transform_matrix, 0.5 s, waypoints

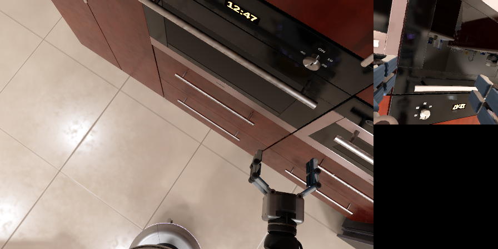R 527 -63 1223, 89 41 -21, -42 91 0, 120. Camera 312 82 2083, 17 11 -98, 56 -83 0
matrix: -0.190 -0.424 0.886 0.527 -0.086 0.906 0.415 -0.063 -0.978 0.003 -0.209 1.223; gripper: 0.120

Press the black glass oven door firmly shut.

done
